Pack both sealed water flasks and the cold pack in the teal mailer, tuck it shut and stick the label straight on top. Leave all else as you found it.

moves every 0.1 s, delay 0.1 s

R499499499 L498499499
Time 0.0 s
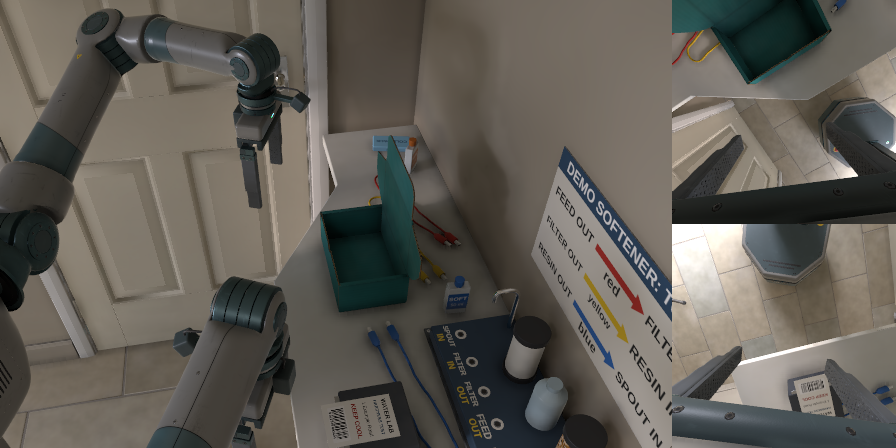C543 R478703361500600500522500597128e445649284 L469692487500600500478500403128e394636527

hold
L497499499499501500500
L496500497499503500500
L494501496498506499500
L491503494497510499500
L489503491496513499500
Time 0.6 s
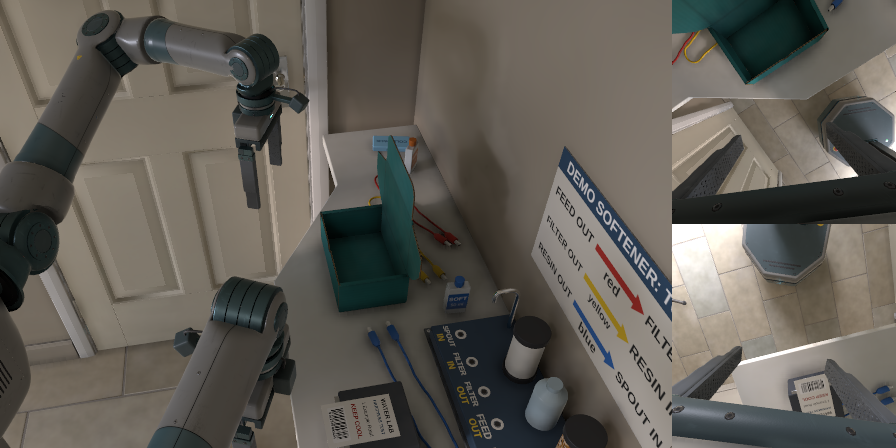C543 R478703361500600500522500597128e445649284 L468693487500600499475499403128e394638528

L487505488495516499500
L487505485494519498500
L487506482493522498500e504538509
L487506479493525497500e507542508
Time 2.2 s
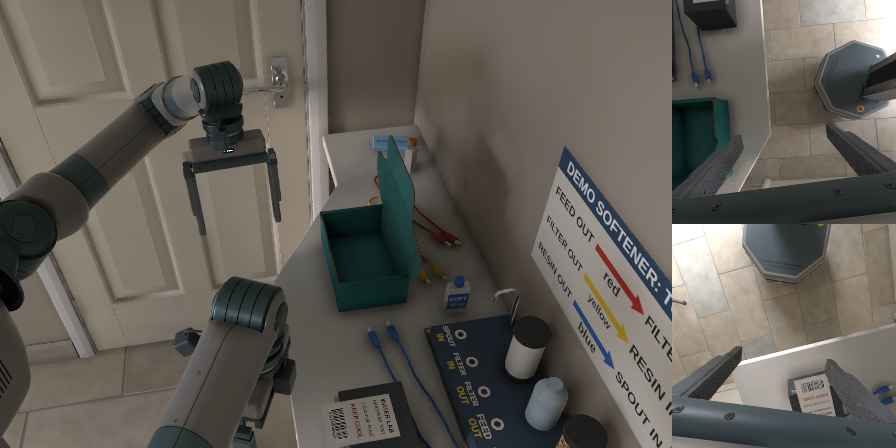C543 R478703361500600500522500597128e445649284 L458695459507597479402502479128e411677529

L497495487501513496500e516507493
L498497492501508497500
hold
L499498498500502499500
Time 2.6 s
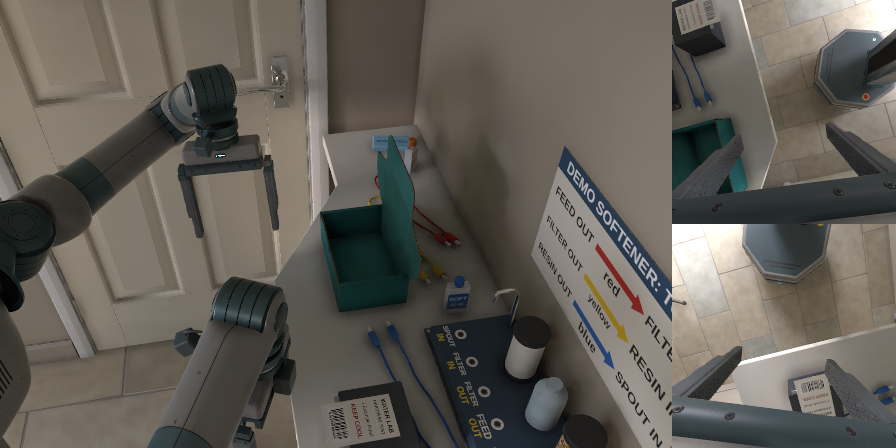C543 R478703361500600500522500597128e445649284 L458694455509597479400508495128e416679526

hold
hold
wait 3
L498498498
hold
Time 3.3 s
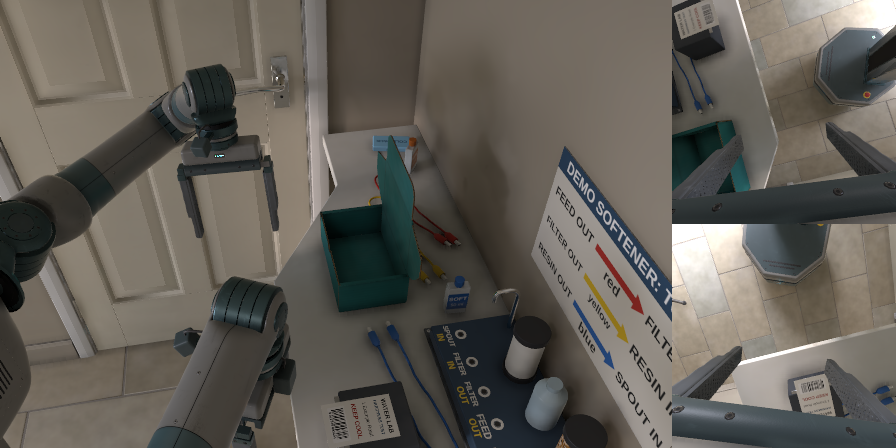C543 R478703361500600500522500597128e444649284 L458694455509597478400508497128e417679526

hold
hold
L498499499
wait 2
R498498499e501499501 L498497499e501499499
R498493499e501495501 L499492499e501495499
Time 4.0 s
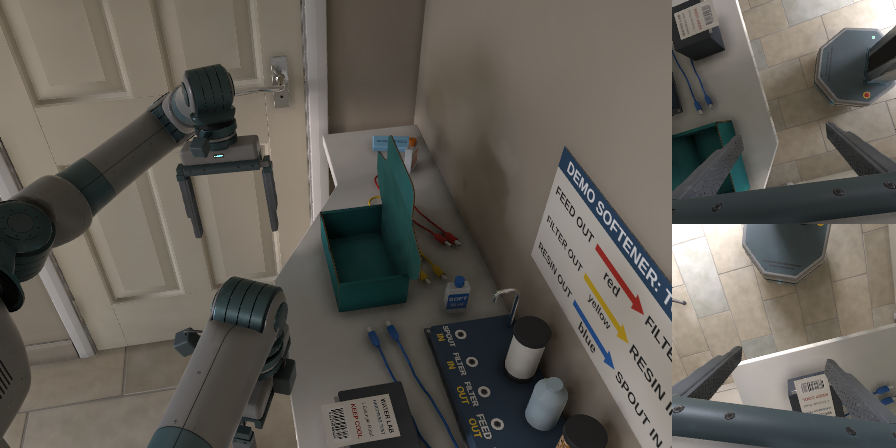C543 R478703361500600500522500597128e444649284 L458694454509597478400508497128e417679526

R498486499e501488501 L499485499e501488499
R499478499e501480502 L499477499e501479500
R499470500e500473502 L498470499e504475498
R499465500e500469503 L498465499e507474496
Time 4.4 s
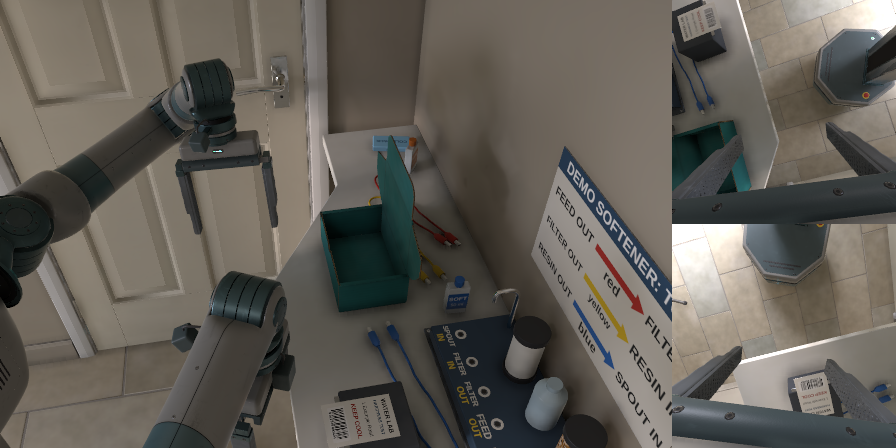C543 R478700361500600500522500597128e445645284 L458690454509597478400508497128e417676526

R498464500e500469503 L498464499e507473496
R499468499e500471502 L499468499e504473498
R499471499e501474501 L499471499e502474499
R499472499e501474501 L499472499e500474500
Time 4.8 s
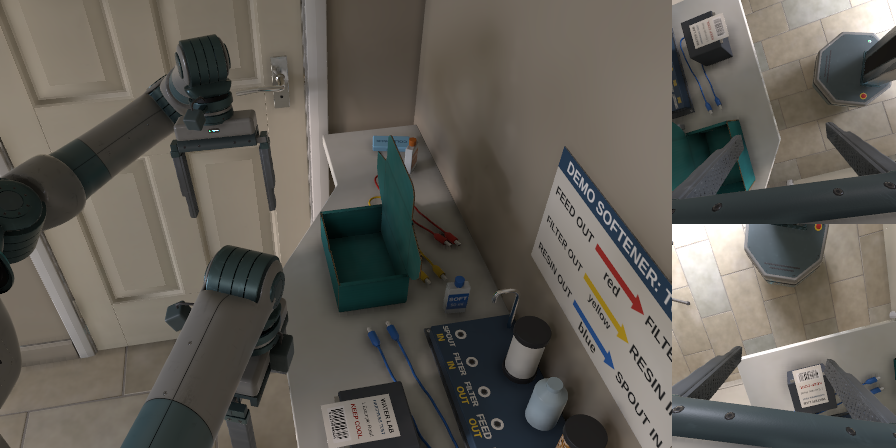C543 R478689361500600500522500597128e444636284 L458680454509597479400509497128e419668525

R498470499e501472501 L499470499e501472500
R498470499e501472501 L499470499e500471500
R498468499e501470501 L498467499e501470499
R499469499e501470501 L498468499e500470500
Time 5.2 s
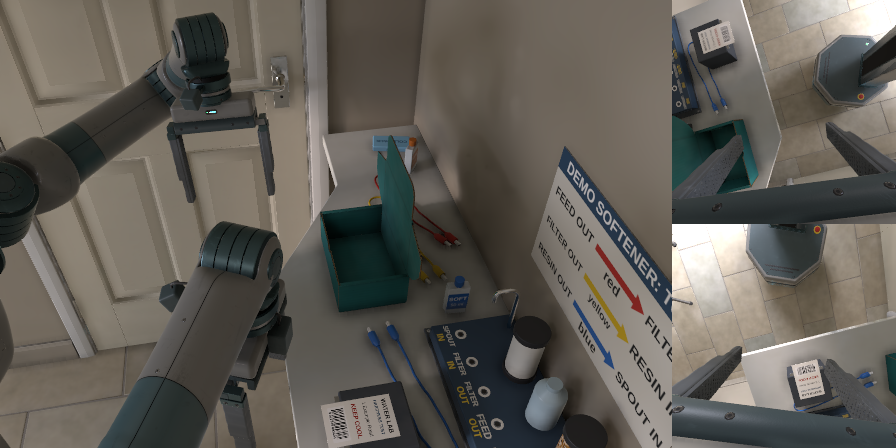C543 R478680361500600500522500597128e444627284 L458671454509597478400508497128e419659525

R499468499e501470502 L498468499e501470500
R499469499e501471502 L499469499e500470500
R498472499e501473501 L499472499e497470501
R498479499e501478501 L499478499e495473502
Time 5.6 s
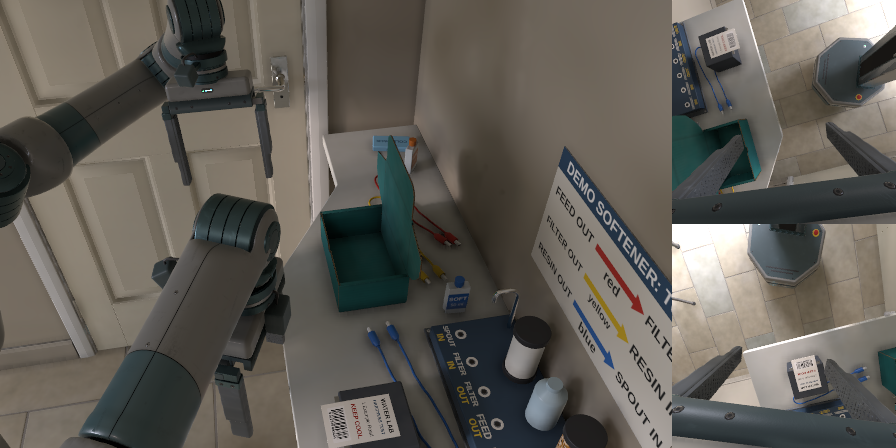C543 R478671361500600500522500597128e444617284 L458661454509597479400508497128e419649525

R498487499
hold
hold
hold
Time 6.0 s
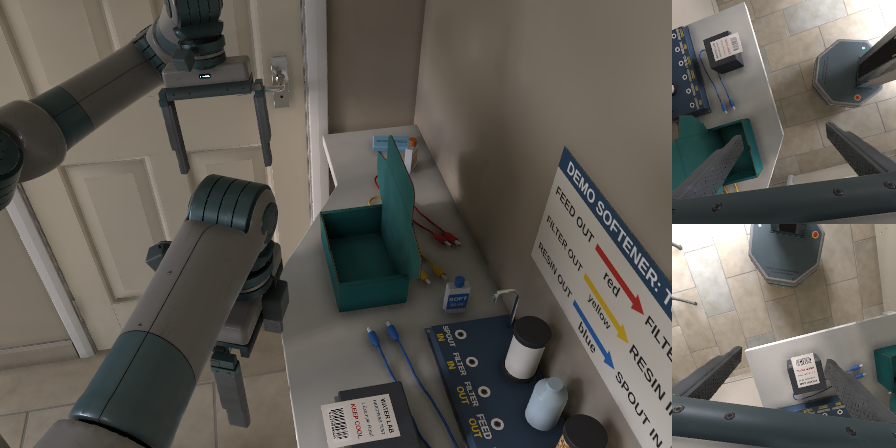C543 R478666361500600500522500597128e444611284 L458656454509597479400508497128e417642526

hold
L498498499 B505502505
B514505516
B525510528
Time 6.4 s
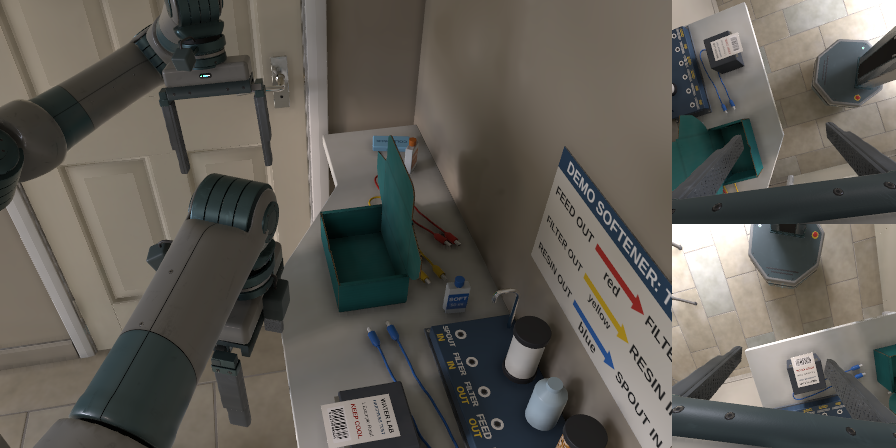C543 R479665362500600500521500598128e449611286 L458656455509597479400509496128e417642528

B535514539
B543518547
B549520554
B552522558
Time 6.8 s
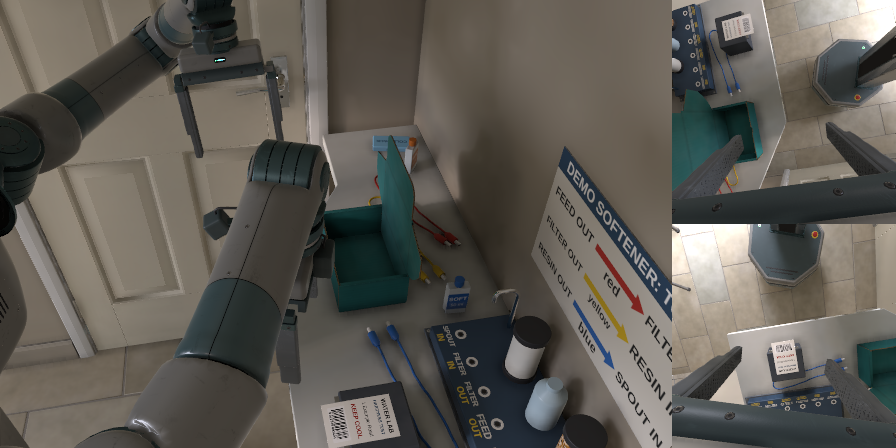C543 R494666379500600500512500599128e469612299 L463656469511597480401508486128e415642536

B552522559
B550521557
B545519553
R498498498 B539516545
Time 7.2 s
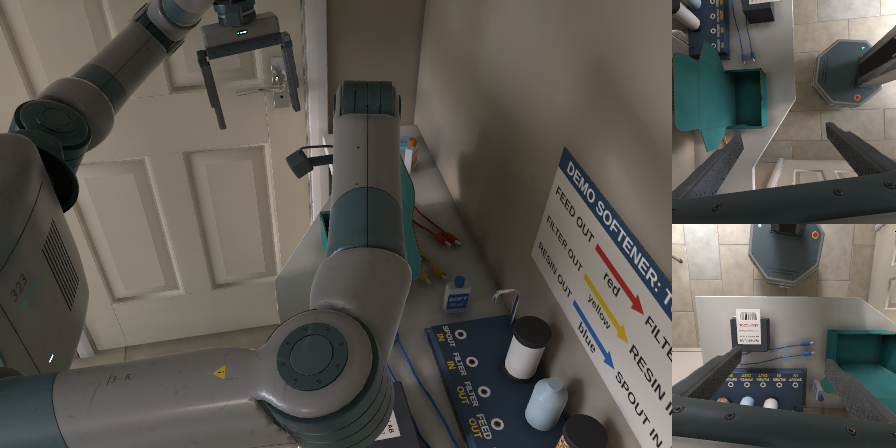C543 R516666413500600500492500600128e510611333 L469656497515597482406508468128e407642554

B531513535
B521508524
B510504512
hold
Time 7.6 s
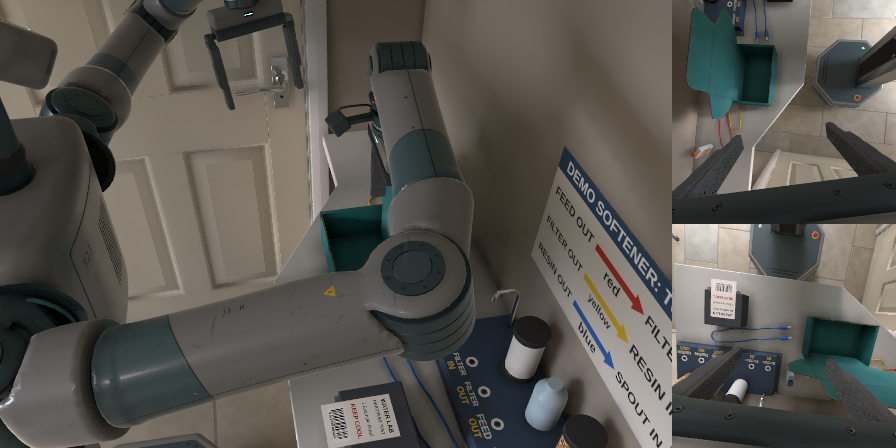C543 R524666431500600499484500599128e522611346 L470657510516597483409508459128e404642560

hold
hold
hold
hold
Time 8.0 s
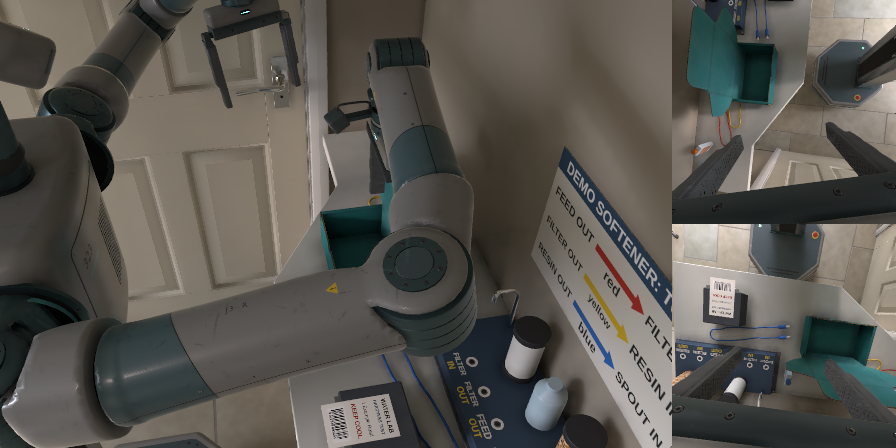C543 R523665431500600500483500599128e522611347 L469656509517597484409509459128e404642561

hold
hold
hold
R510507503500501500460 L511508505504504499460e505502500
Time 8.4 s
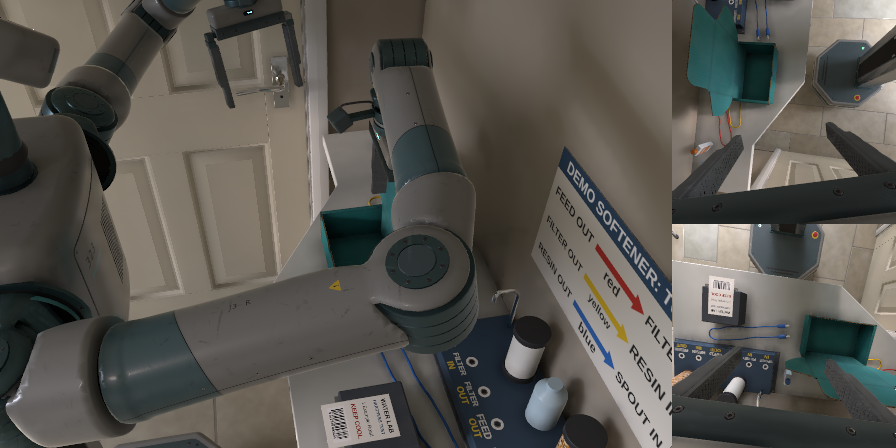C543 R524666432500600500483500599128e522611347 L469656510516597483409508459128e404642561

R524518509500501500460 L526519515507508498460e509501499
R538532516500502500460 L542531524511512498460e515501499
R547542520500503500460 L552538531514514498462e519503499
R550549521501503499467 L557542534516516498500e524506498
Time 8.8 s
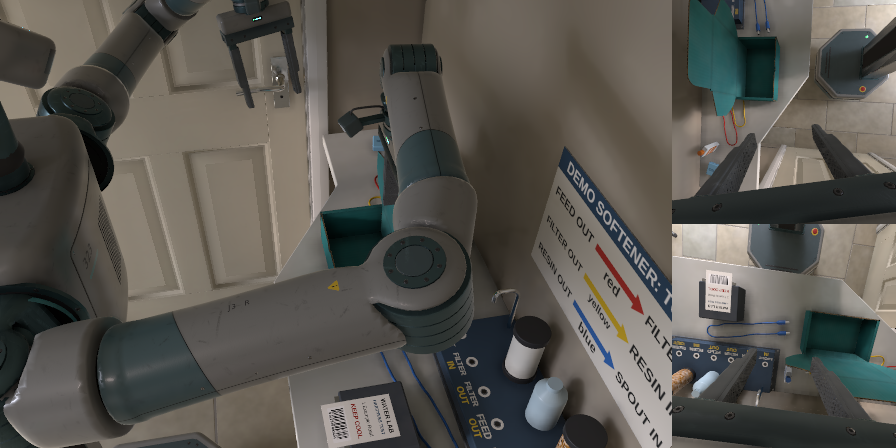C543 R529670434499600500484500599083e523614350 L475661514516598488407511465073e406642560

R549554520501503499500 L559543535517517497500
R546557518501503499500 L559543535518518498500
R544560517 L559544535518518498500
R542562517500503498500 L560544536518518499500
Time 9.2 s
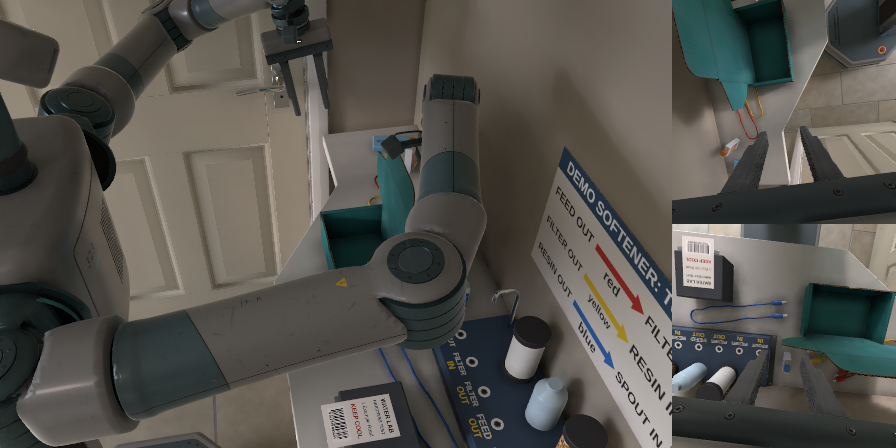C543 R545686441499600500488500599050e523624358 L494674524517599501403517485050e415645559

R540562515 L560544536518518500500
R533555513501502498500 L560544536518518501500
R526544510 L560543536519518501500
R516527506501501499500 L560543535519517502500
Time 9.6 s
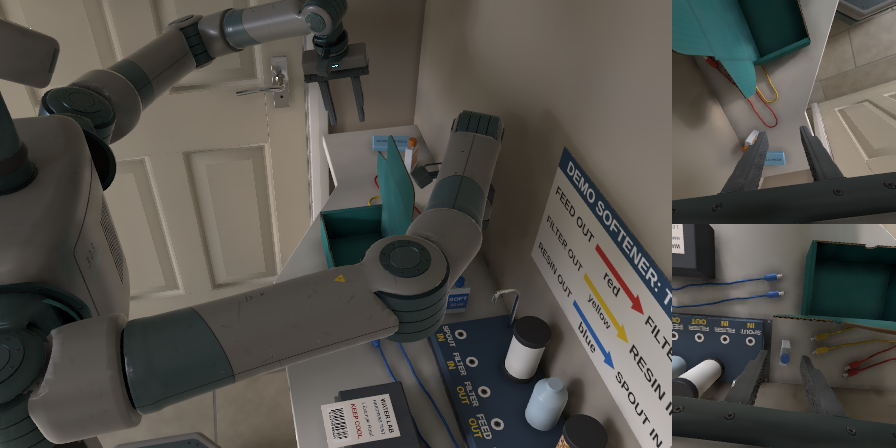C543 R558705446499600499490500600050e521636369 L513688536518597515402517507050e427652556

R508514502 L560542535519517502500
L560542535519517503500
L559541535518517503500
L553537532517515504500
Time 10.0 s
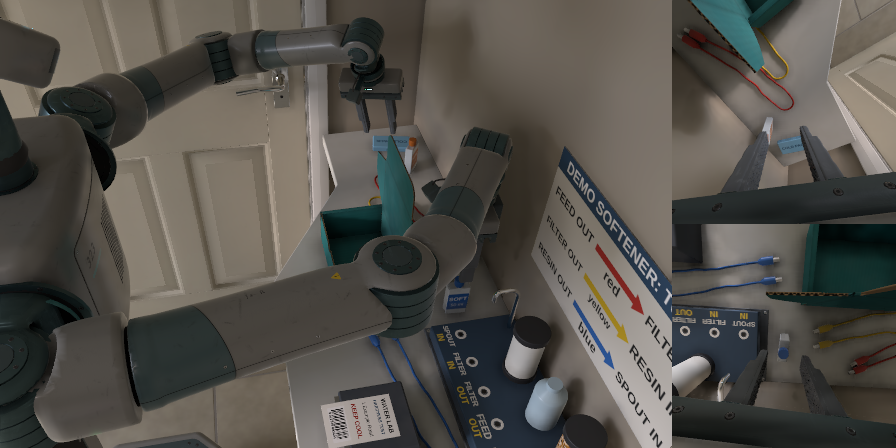C543 R562712448499600500491500600050e519640374 L532702547519594530404510528050e439658550

L544530527514513503500
L529519517510508502500
L515509509
L505502503503502499500
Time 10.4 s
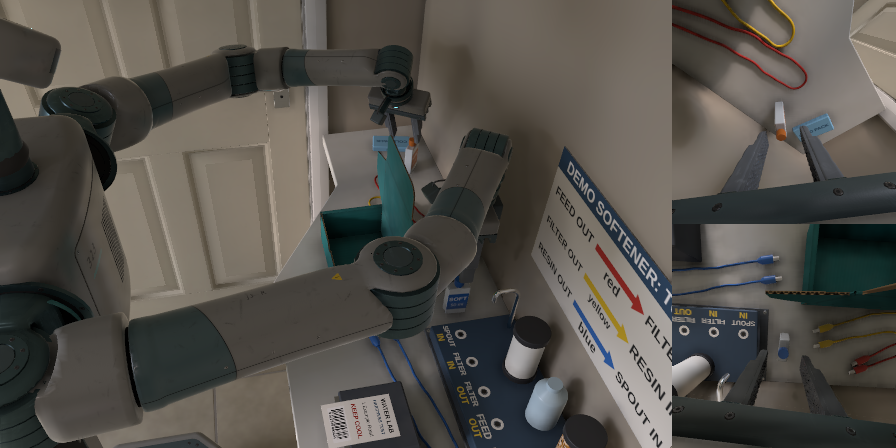C543 R562713448500600500491500600050e519640373 L547714556519589541410500543050e451662544

hold
hold
hold
hold
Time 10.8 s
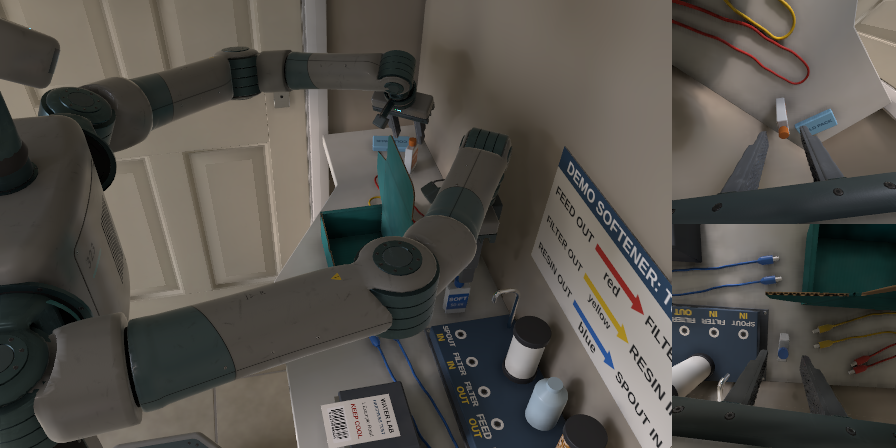C543 R562713448500600500491500600050e519640373 L548714557521588542410500544050e450663544

hold
R498498498
R497498498
hold
hold
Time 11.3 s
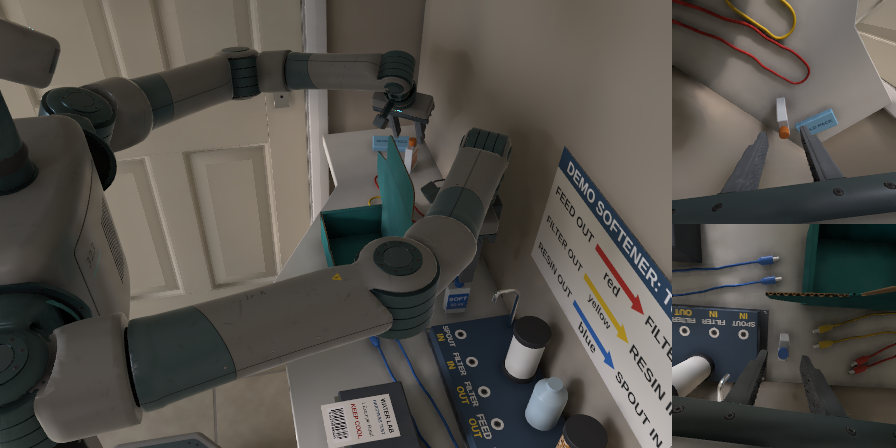C543 R562712448500600500491500600050e519640373 L548714557521588542410500544050e450663544

hold
R499511497500500500503 L502510504
R499524497 L505521509
R499536497 L507532513
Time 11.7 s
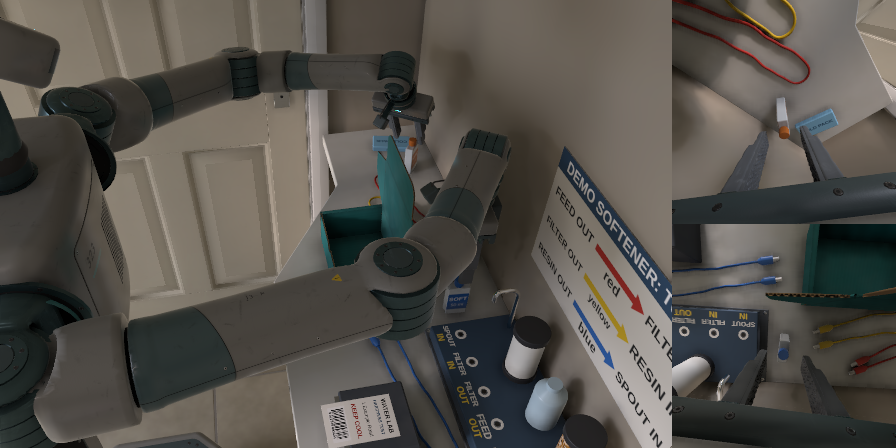C543 R562714448500600500491500600053e519640373 L548715558521588542410500544050e450663544

R500540498 L508535515
R499537498 L507532515
R499530498500500499500 L505526512
R498519498 L502516507
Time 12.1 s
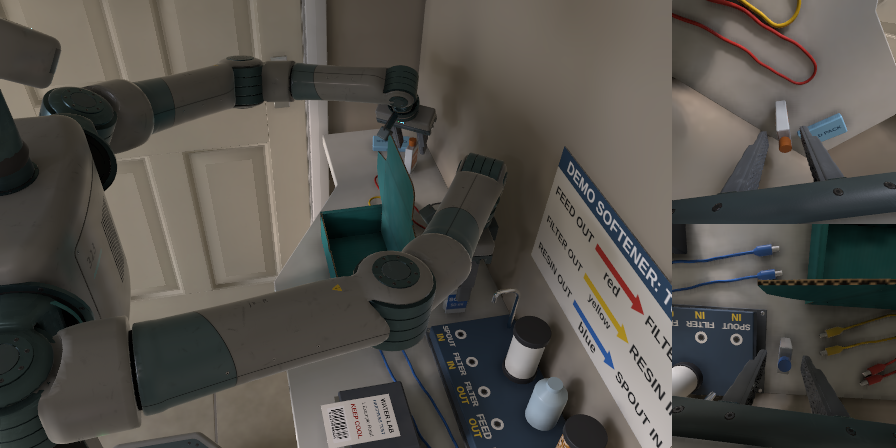C543 R562726447499600500491500600053e518647374 L551726563520588542410500544050e452667542

L501507503
hold
hold
hold
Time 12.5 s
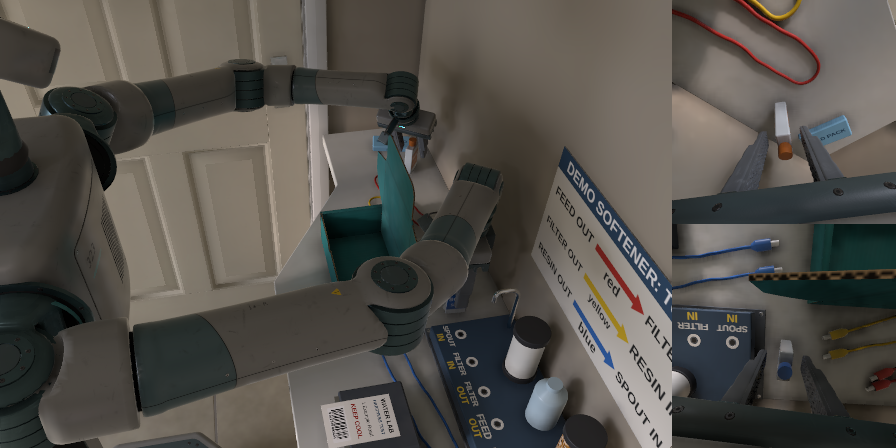C543 R562730447500600500491500600053e518650374 L552730564521588542410500544050e452668541

R499499499500500500460 L499499499500500500460
R499499499500500500460 L499498499500500500460
R498499499500500500464 L499498499500500500460
L499498499500500500481
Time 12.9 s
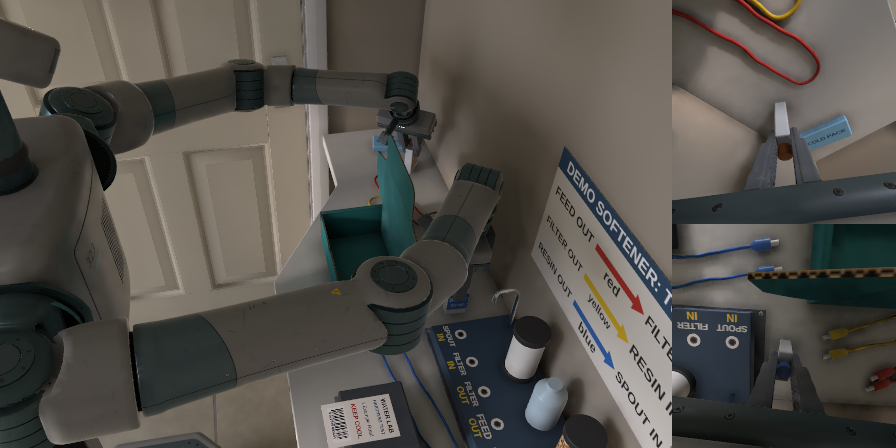C543 R562730447500600500491500600019e518650375 L552730564521588542410500544019e452668541

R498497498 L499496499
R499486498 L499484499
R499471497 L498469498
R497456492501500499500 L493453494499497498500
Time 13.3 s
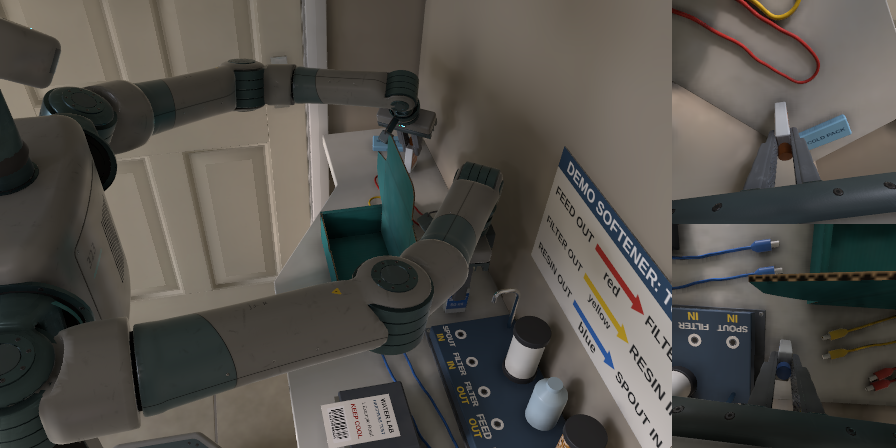C543 R562727447500600500491500600019e518648374 L552727564520588542410500544019e452667541

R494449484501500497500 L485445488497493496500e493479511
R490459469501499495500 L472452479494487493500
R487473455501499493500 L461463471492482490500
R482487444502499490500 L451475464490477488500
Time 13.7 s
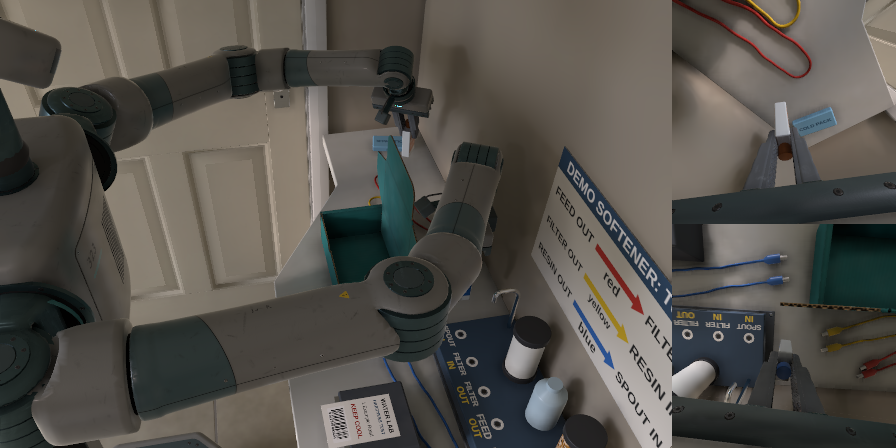C543 R560714440505600501490500600019e523640361 L545712559522589540406508534019e447662546

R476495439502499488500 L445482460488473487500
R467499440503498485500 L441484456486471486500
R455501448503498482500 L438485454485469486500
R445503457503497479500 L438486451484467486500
